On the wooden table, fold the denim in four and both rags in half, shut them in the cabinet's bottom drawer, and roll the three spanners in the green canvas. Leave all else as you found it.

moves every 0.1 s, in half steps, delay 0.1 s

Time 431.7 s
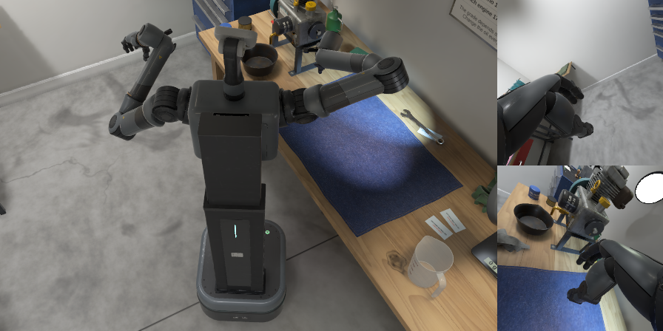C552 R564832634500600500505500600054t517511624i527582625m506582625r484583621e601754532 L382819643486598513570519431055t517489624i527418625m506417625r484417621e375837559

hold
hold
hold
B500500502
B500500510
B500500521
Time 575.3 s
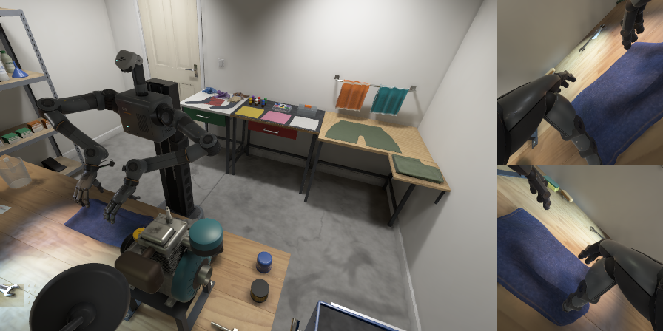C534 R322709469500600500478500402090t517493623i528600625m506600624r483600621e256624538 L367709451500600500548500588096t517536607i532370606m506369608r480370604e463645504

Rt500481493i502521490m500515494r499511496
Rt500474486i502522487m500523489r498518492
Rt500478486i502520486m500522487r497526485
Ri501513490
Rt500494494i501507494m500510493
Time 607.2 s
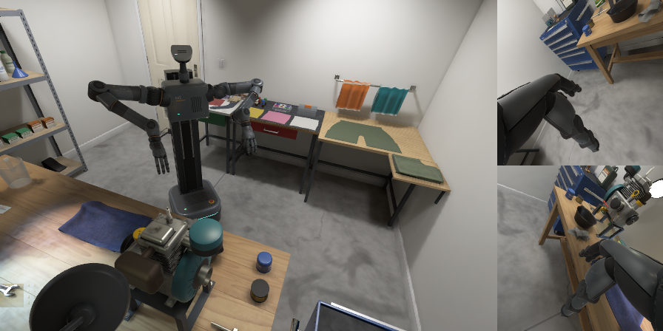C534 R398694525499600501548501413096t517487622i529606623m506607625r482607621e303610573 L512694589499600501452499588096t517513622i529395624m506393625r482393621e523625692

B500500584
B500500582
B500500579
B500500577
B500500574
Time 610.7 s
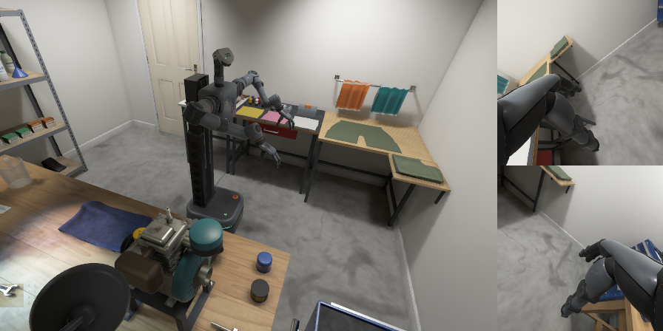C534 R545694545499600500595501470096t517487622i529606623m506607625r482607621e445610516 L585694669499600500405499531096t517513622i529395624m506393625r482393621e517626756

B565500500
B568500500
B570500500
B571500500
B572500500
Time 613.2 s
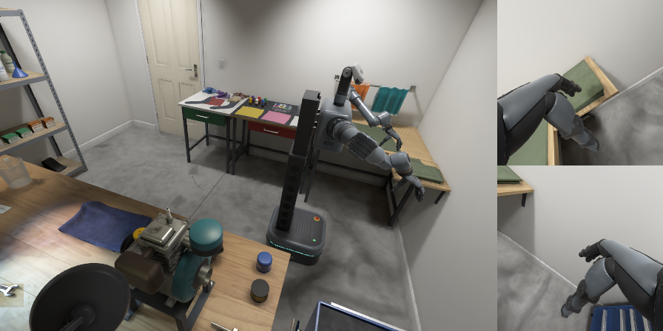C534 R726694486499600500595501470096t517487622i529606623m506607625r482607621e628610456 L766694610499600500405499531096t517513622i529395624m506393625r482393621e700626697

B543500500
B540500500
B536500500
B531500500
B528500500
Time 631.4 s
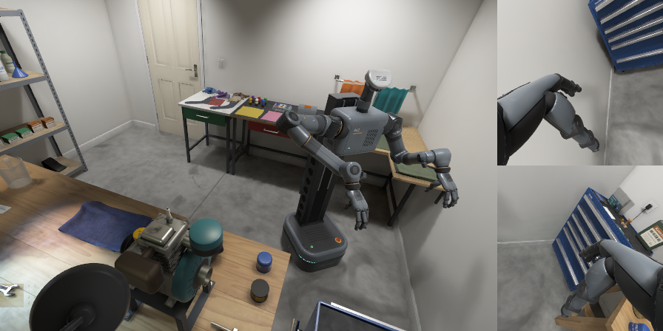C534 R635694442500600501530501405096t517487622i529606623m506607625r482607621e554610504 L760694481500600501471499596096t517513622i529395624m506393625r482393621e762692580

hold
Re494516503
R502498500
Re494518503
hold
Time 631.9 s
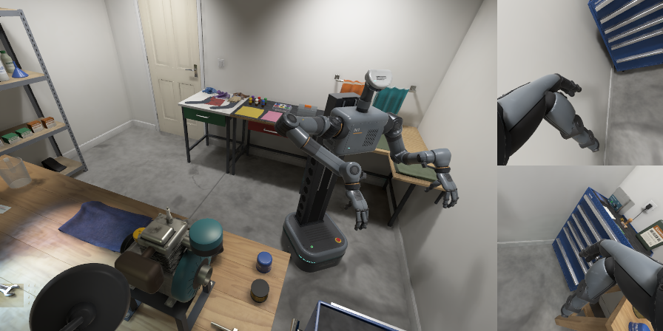C534 R635694442499600501530501405096t517487622i529606623m506607625r482607621e553613505 L760694481500600501471499596096t517513622i529395624m506393625r482393621e762692581

Re496518503
R500498500500500498500e495520505
Re491520507 L500500500
Re493520505
Re496524503
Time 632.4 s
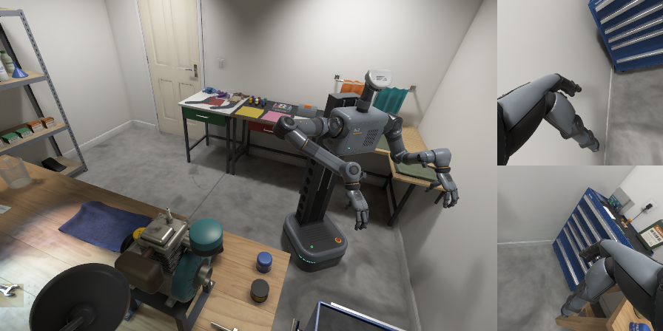C534 R635694442500600501530501405096t517487622i529606623m506607625r482607621e552618506 L760694481500600501471499596096t517513622i529395624m506393625r482393621e762692580

Re496526503
Re495532505
Re495534505
Re493542507
Re493556507
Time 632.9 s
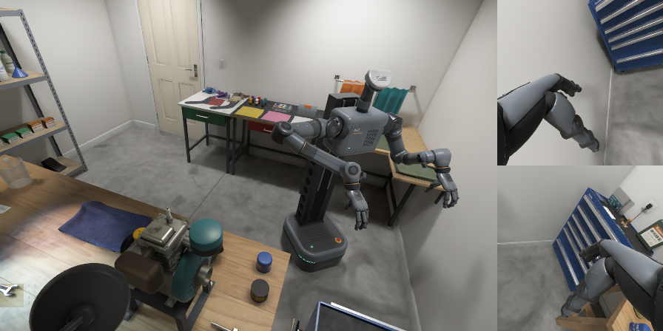C534 R636694442500600500530501405096t517487622i529606623m506607625r482607621e550626507 L760694481500600501471499596096t517513622i529395624m506393625r482393621e762692580

R500502502e496570511
Re500578512
Re506586513
R498500500e513592516
R498500500502500500500e519598519
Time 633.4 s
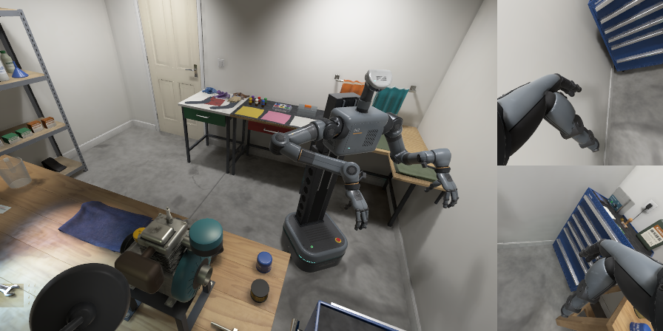C534 R636694442500600500530500405096t517487622i529606623m506607625r482607621e550650512 L760694481500600501471499596096t517513622i529395624m506393625r482393621e762692580

R500502502e531600517
Re537596518
Re546594519
Re551586518
Re534550511
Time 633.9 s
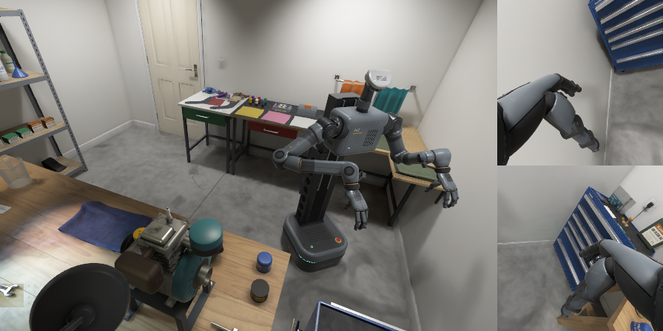C534 R635694442500600501530501405096t517487622i529606623m506607625r482607621e561676517 L760694481500600501471499596096t517513622i529395624m506393625r482393621e762692580

hold
hold
hold
hold
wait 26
Le519484507
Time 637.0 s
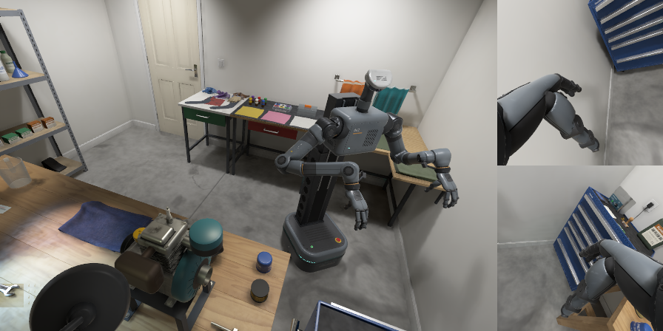C534 R635694441500600500530500405096t517487622i529606623m506607625r482607621e562678518 L760694481500600501471499596096t517513622i529395624m506393625r482393621e762692580

Le543464517
Le556450520
Le555444518
Le553438516
R500500500 L500498498e549436515
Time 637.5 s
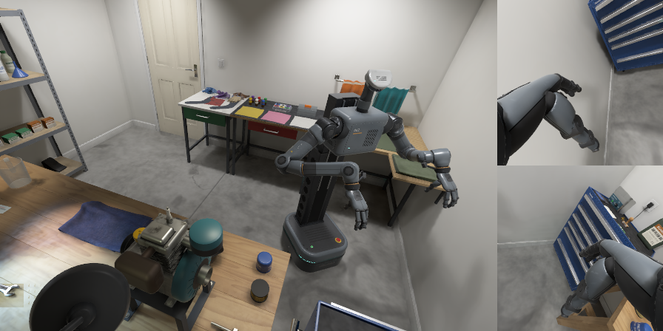C534 R635694442500600500530500405096t517487622i529606623m506607625r482607621e562678518 L760694481500600501471499596096t517513622i529395624m506393625r482393621e776679585

Le544434511
Lt500493502i500502501m500502500r500502500e540434512
R501490504498496500500 L491502497488500498500t500486502i499507501m500507500r501507500e517462520
R503478506496492499500 L483506493474500492500t500482502i499511501m500512500r501512500e493502530
R503474508495490497500 L476506492468500489500i499512500m500512500r501511500e477526534
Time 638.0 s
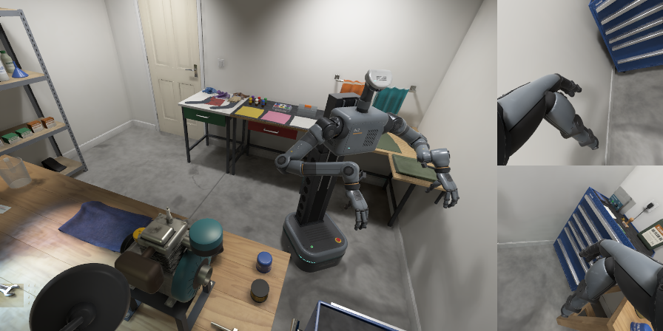C534 R636693442500600500531500405096t517487622i529606623m506607625r482607621e562677518 L759694480500600498471502596094t517507623i529398625m506395625r482396621e783667588

R503472508495490497500 L474506490466500489500t500497500i499510500m500512500r501511500e469534535
R503472506493490497500 L476508490466500489500t500498499i500503499m500505500r500504500e465536534
R505472505493488495500 L478510489466500489500i500503500m500505500r500504500
R505474505495490495500e515524508 L478510489464500490500t500495500i500501500m500501500r500504500
R505472507495490497500e542550508 L476508488464500490500t500499500r500501500
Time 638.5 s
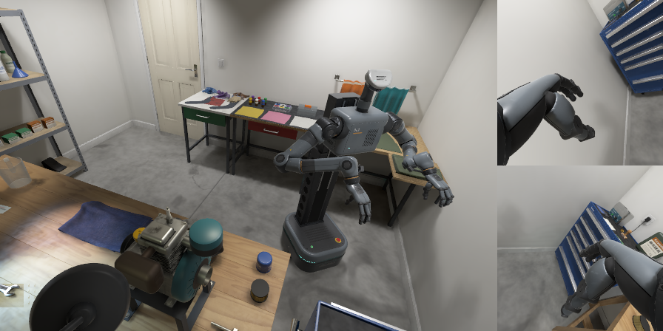C534 R637686443503600495540494409096t517487622i529606623m506607625r482607621e560676519 L753696476511594467472535590068t517495623i527411625m506409625r483409621e775675597

R505470503493490497500e590586508 L478510487466500489500i500501500m500502500r500502500
R505472505493488497500e645610509 L480510489468500489500
R505476507496488499500e671596507 L480510489466500489500
R507476509496490499500e670562499 L480510487466500489500
R507474507495490497500e655534494 L478510487466500489500e420538517
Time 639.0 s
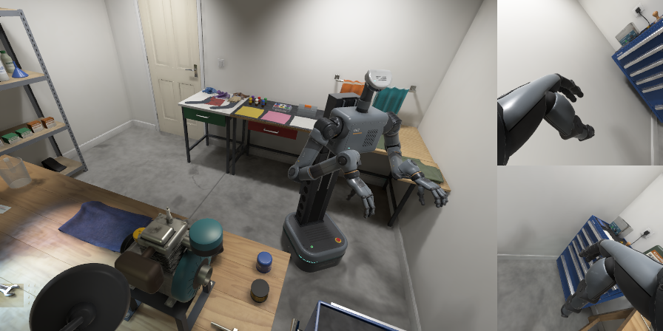C534 R638677445508599489549487414096t517487622i529606624m506607625r482607621e598701521 L747697472520575437477567571065t517494624i527413625m506412625r484412621e753690606

R505474507495488497500e636512489 L478510487466500489500e433528511
R505474505494488499500e621496485 L476512488466500489500e460518500
R507474507494490499500e609486483 L477514485466502489500e504504487
R507476507496490499500e586482482 L477514485466502489500e538496472
R507478505496490499500e560482482 L479510485466502489500
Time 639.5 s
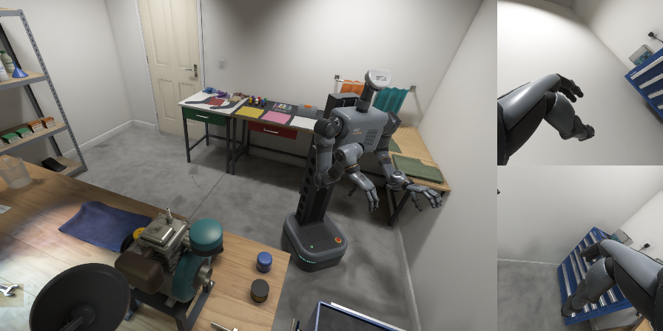C534 R639670446512598485557481420096t517487622i529606624m506607625r482607621e629700518 L741700468527549417485587547065t517494624i527413625m506412625r484412621e747694604

R502486502e533488489 L482504491474502492500
L491500495
hold
hold
hold
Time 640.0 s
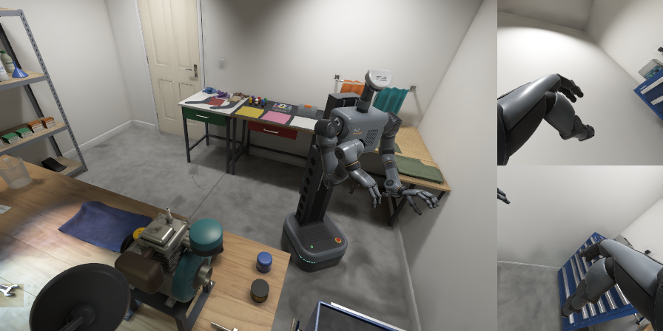C534 R639668447513598484559479422096t517487622i529606624m506607625r482607621e634698517 L738700466528535411490594534065t517494624i527413625m506412625r484412621e751694600

hold
hold
hold
B500500503
B500500515
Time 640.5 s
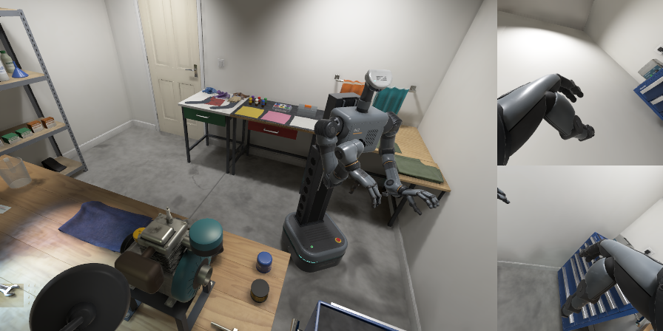C534 R639668447513598484559480422096t517487622i529606624m506607625r482607621e633698517 L738700466528535411490594534065t517494624i527413625m506412625r484412621e751694600

B500500531
R504498499e484504499 L502500502 B500500539
B500500532
B501500514
R496502501e519496503 L496498499 B508500501
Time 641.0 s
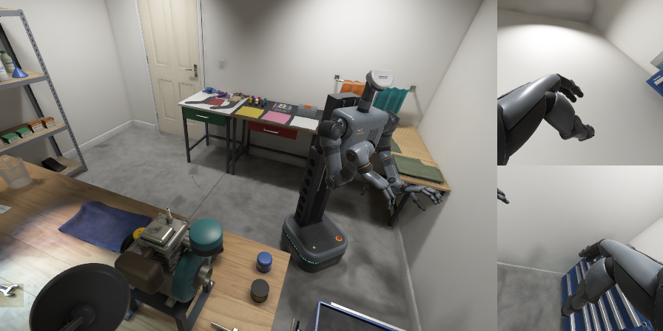C534 R654668445514598485567480429096t517487622i529606623m506607625r482607621e638699513 L749700475537535414486594532065t517494624i527413625m506412625r484412621e748694609

Re519496503 B519500496
B532500497
B544500498
B553500499
B559500499
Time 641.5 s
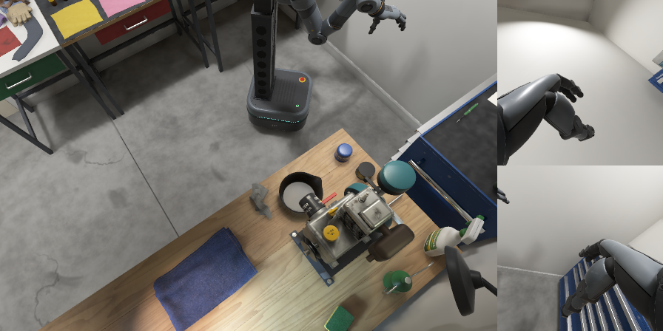C567 R642743516520598503597479513096t517487622i529606624m506607625r482607621e575774546 L673776611592535481466594507065t517494624i527413625m506412625r484412621e561770688

B562500499
B562500500
B561500500
B555500500
B547500500
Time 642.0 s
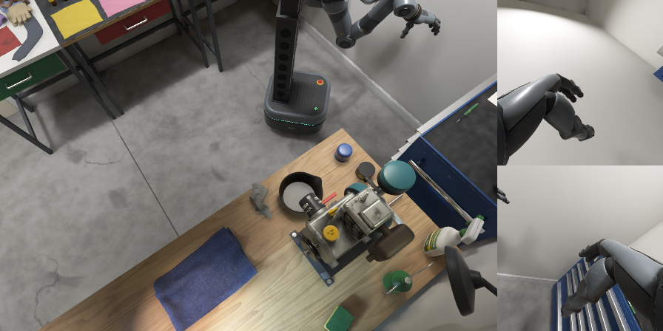C567 R675744508520598503597480513096t517487622i529606624m506607625r482607621e608774538 L707776603591536481465593508065t517494624i527413625m506412625r484412621e593770681

B537500500
B525500500
B512500500
R493496501 B503500496
B499500487
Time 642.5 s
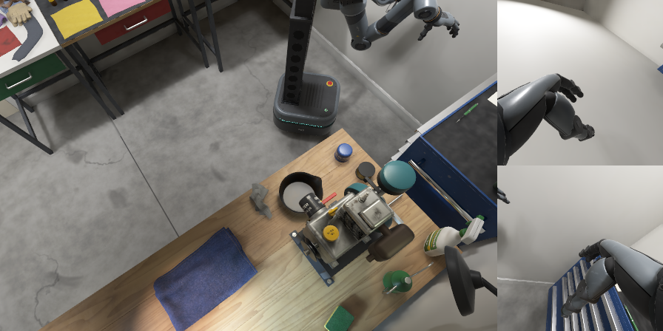C567 R689744505520598503597480513096t517487622i529606624m506607625r482607621e625774534 L721776600591536480465593508065t517494624i527413625m506412625r484412621e611770677

B499500474
R500500497e489504483 B500500462
R501502496e488506481 L504502496 B501500452
B500500443
B500500436
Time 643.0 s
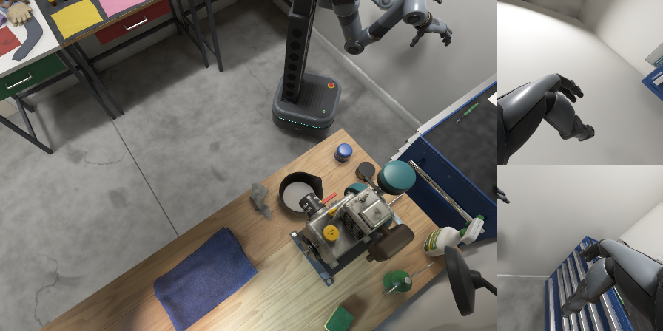C567 R677744493520598500598480501096t517487622i529606624m506607625r482607621e617775529 L721776583588535469467594512065t517494624i527413625m506412625r484412621e620769675

L497498500 B500500430
R497500500 B500500426
B500500423
L499500499 B500500422
B500500421
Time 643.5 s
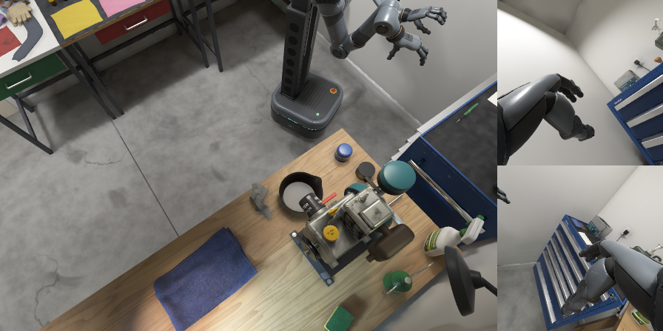C567 R648744472520598495594480474096t517487622i529606624m506607625r482607621e601775523 L715776547577535446471594520065t517494624i527413625m506412625r484412621e641770663

B500500425
R500498500 B500500430
B500500436
B500500445
L501500501 B500500454
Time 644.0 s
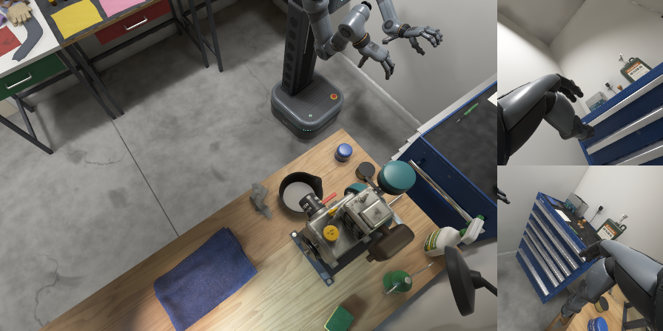C567 R613744460518598490583479449096t517487622i529606624m506607625r482607621e580775522 L698776513559535427478594528065t517494624i527413625m506412625r484412621e662770643

R501500501 B500500464
B500500476
L501500501 B500500488
R504500501e521494507 L503500503
hold
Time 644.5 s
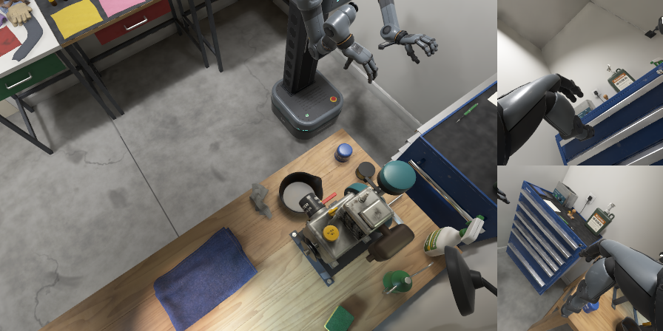C567 R602744458517598488579479442096t517487622i529606624m506607625r482607621e575775523 L691776504552535422480594530065t517494624i527413625m506412625r484412621e666770636

hold
hold
hold
hold
hold
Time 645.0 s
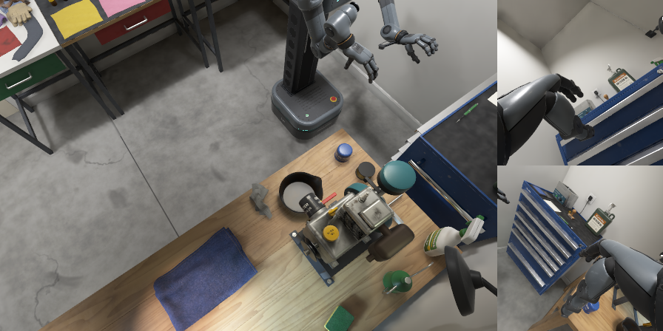C567 R603744458517598488579480442096t517487622i529606624m506607625r482607621e577774524 L692776505552535423480594529065t517494624i527413625m506412625r484412621e666770637

hold
hold
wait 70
R500504500 L500504500
R500510500e500510500 L500510500e500510500
R500516500e501518499 L500516500e500518500
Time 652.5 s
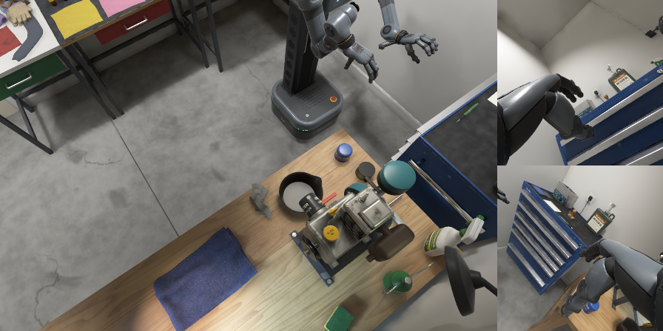C567 R603744458517598488579480442096t517487622i529606624m506607625r482607621e577774524 L692776505552535423480594529065t517494624i527413625m506412625r484412621e666770637

R500522500e501524499 L500522500e499524501
R500526500e501528499 L500526500e500528500
R500534500e501536499 L500534500e500536500
R500540500e500540500 L500540500e500540500
R500546500e499542504 L500546500e500540500
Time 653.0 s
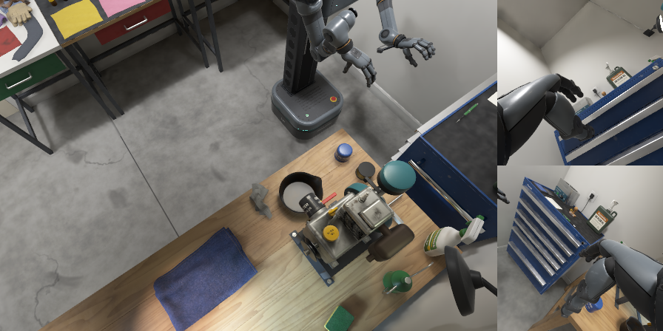C567 R603752458517598488579480442096t517487622i529606624m506607625r482607621e577783524 L692784505552535423480594529065t517494624i527413625m506412625r484412621e666779637

R500550500e496544510 L500550500e501540499
R500548500e496544507 L500548500e501540499
R499542501e499542501 L500542500e500540500
R500540500e500542500 L500540500e500540500
R500540500e500540500 L500540500e500540500
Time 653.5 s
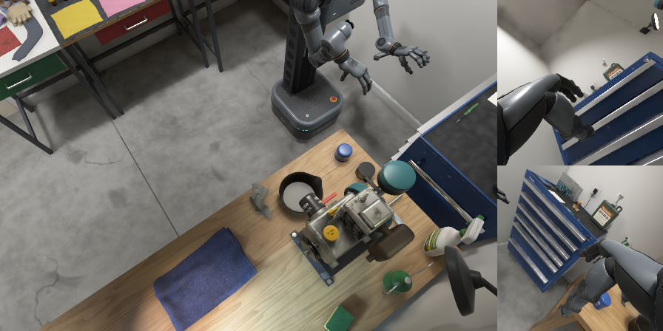C567 R603764459517598488579480442096t517487622i529606624m506607625r482607621e576793526 L692796505552535423480594529065t517494624i527413625m506412625r484412621e666788636

R500538500e501540499 L500538500e500540500
R500538500e501540499 L500538500e500540500
R500540500e500540500 L500540500e500540500
R500540500e500540500 L500540500e500540500
R500538500e501540499 L499538501e500540500
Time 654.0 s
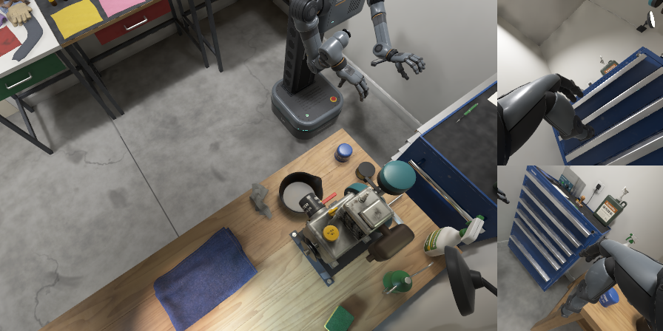C567 R603776458517598488579480442096t517487622i529606624m506607625r482607621e577806526 L692808505552535423480594529065t517494624i527413625m506412625r484412621e666801636

R500540500e500540500 L500540500e500540500
R500540500e500540500 L500542500e500540500
R500538500e500540500 L500538500e500540500
R500538500e500540500 L500538500e500540500
R499540501e500540500 L500538500e500540500
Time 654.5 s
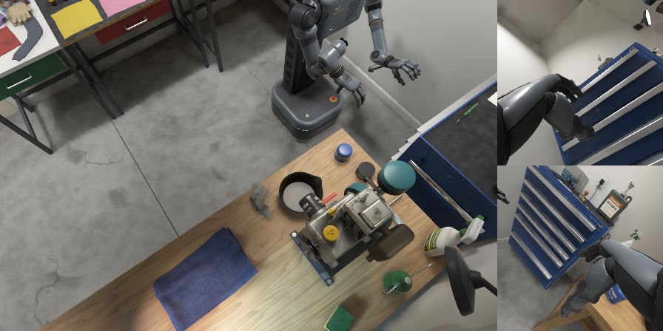C567 R603785458517598488579480442096t517487622i529606624m506607625r482607621e577815526 L692818505552535423480594529065t517494624i527413625m506412625r484412621e666810636

R499540501e501540499 L500538500e500542500
R500542500e500542500 L500542500e500542500
R500540500e500542500 L500542500e500542500
R500540500e499542499 L500542500e500542500
R500542500e499542501 L500542500e500542500
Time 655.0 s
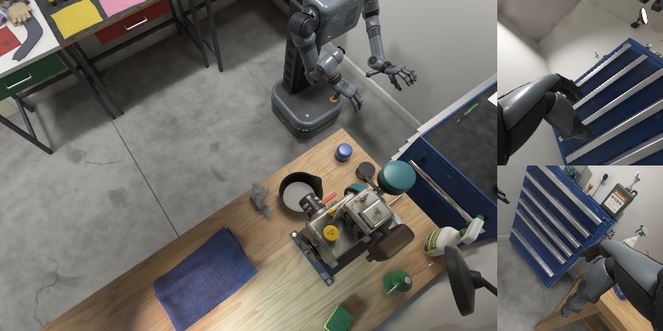C567 R603797459517598488579480442096t517487622i529606624m506607625r482607621e577826526 L692829505552535423480594529065t517494624i527413625m506412625r484412621e666821636

R500542500e500542500 L500542500e500540500
R500540500e501540499 L500540500e500542500
R500540500e500540500 L500540500e500540500
R500540500e500540500 L499540501e500540500
R500542500e500540500 L499540501e500540500
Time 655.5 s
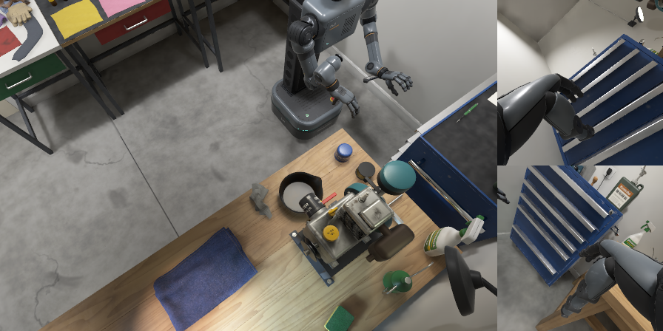C567 R603808458517598488579480442096t517487622i529606623m506607625r482607621e577837526 L692840505552535423480594529065t517494624i527413625m506412625r484412621e666832636

R500540500e501540499 L500538500e500542500
R500540500e501542499 L500540500e500542500
R500540500e501540499 L500540500e500542500
R500542500e499542501 L500544500e500542500
R500542500e500542500 L500542500e500542500
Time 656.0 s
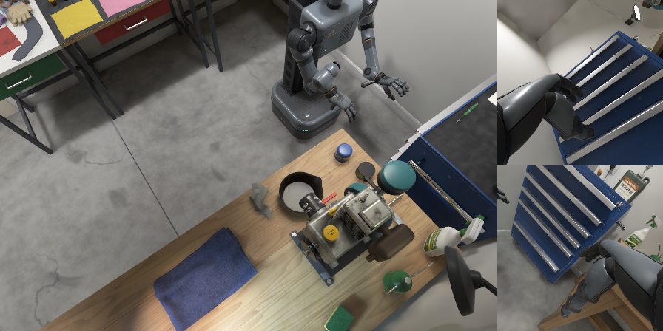C567 R603819458517598488579480442096t517487622i529606624m506607625r482607621e577848525 L692851505552535423480594529065t517494624i527413625m506412625r484412621e666843637

R500540500e500542500 L500540500e500542500
R500540500e500542500 L500540500e500542500
R500542500e500542500 L500542500e500542500
R500542500e500542500 L500542500e500542500
R500542500e499542501 L500542500e500542500
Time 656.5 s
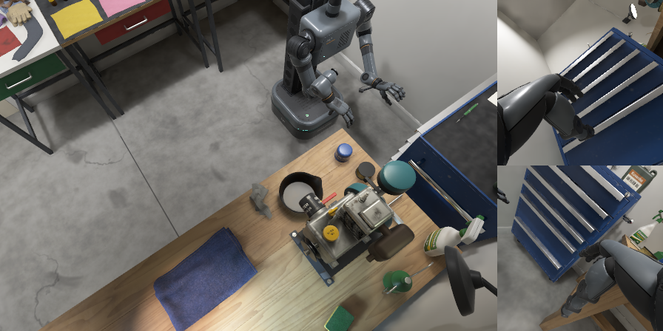C567 R603832458517598488579480442096t517487622i529606624m506607625r482607621e577862525 L692864505552535423480594529065t517494624i527413625m506412625r484412621e666857637

R500540500e500540500 L500542500e500542500
R500536500e501540496 L500538500e499542501
R500530500e504538490 L500530500e499542501
R499526501e504532490 L500524500e499534501
R500518500e501520496 L500516500e499522501
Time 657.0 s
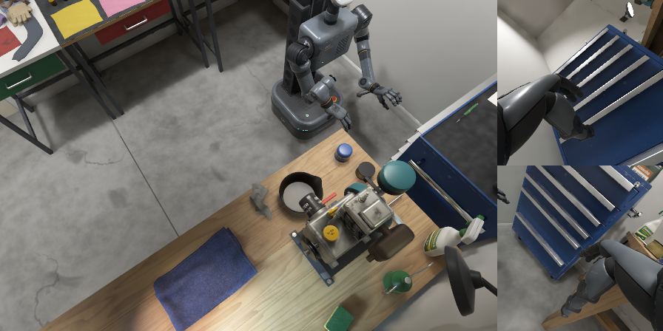C567 R603841458517598488579480442096t517487622i529606624m506607625r482607621e577871524 L692873505552535423480594529065t517494624i527413625m506412625r484412621e666866637

R500510500e500510500 L500510500e500512500
hold
hold
hold
R500502500
L500502500
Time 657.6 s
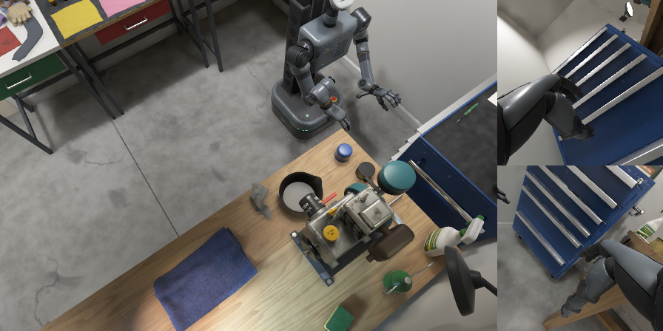C567 R603843459517598488579480442096t517487622i529606624m506607625r482607621e577874524 L692876505552535423480594529065t517494624i527413625m506412625r484412621e666869637

hold
R500502500
R500508500e500508500 L500508500e499508501
R500518500e500518500 L500518500e499518501
R500528500e500528500 L500528500e500528500
R500538500e499536501 L500538500e500536500
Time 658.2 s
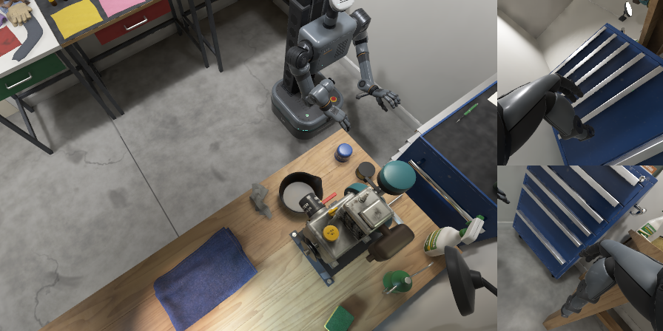C567 R603846459517598488579480442096t517487622i529606624m506607625r482607621e577876524 L692879505552535423480594529065t517494624i527413625m506412625r484412621e666871637

R500548500e497544506 L500548500e501540499
R500550500e497544508 L500550500e501542499
R500546500e499542504 L500546500e501540499
R500540500e500540500 L500540500e500540500
R500540500e500540500 L500540500e500540500
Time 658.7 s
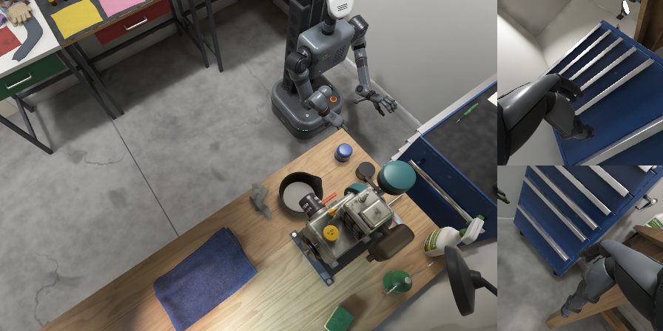C567 R603860458517598488579480442096t517487622i529606624m506607625r482607621e577889526 L692892505552535423480594529065t517494624i527413625m506412625r484412621e666884636

R500540500e500540500 L500540500e500540500
R500540500e501540499 L500540500e500540500
R500540500e500540500 L500540500e500540500
R500540500e499540501 L499540501e500540500
R499538501e499540499 L499540501e500540500
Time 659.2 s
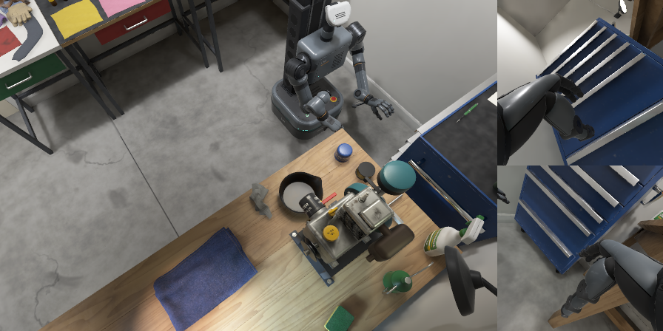C567 R603870458517598488579480442096t517487622i529606624m506607625r482607621e577898526 L692902505552535423480594529065t517494624i527413625m506412625r484412621e666893636

R500538500e500540497 L500538500e500540500
R500540500e501540499 L500540500e500542500
R500542500e500542500 L500542500e500542500
R500540500e500540500 L500540500e500542500
R500542500e500542500 L500542500e500542500
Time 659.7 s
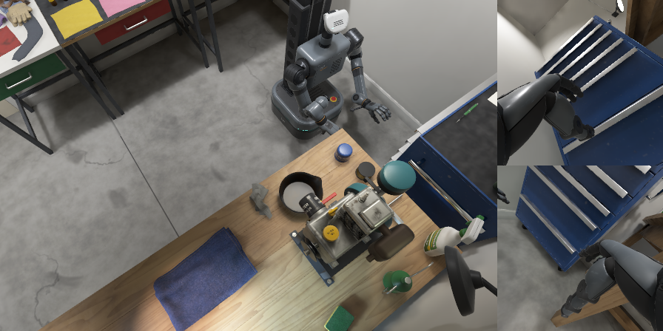C567 R603881459517598488579480442096t517487622i529606624m506607625r482607621e577909525 L692913505552535423480594529065t517494624i527413625m506412625r484412621e666904637

R500542500e501542499 L500540500e500542500
R500538500e501540496 L500538500e499542501
R500530500e506536489 L500530500e497542503
R500518500e504526490 L500518500e499530501
L500508500
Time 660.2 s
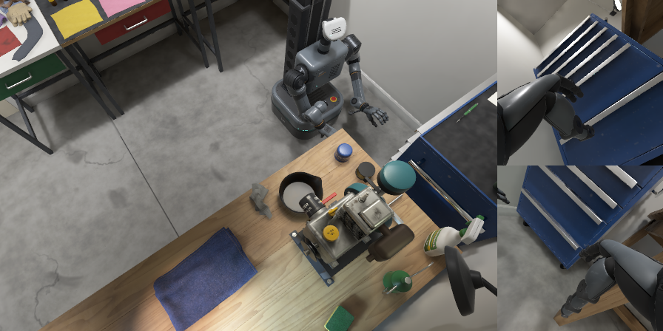C567 R603891459517598488579480442096t517487622i529606624m506607625r482607621e577920524 L692923505552535423480593530065t517494624i527413625m506412625r484412621e666916637

hold
hold
hold
R500502500
hold
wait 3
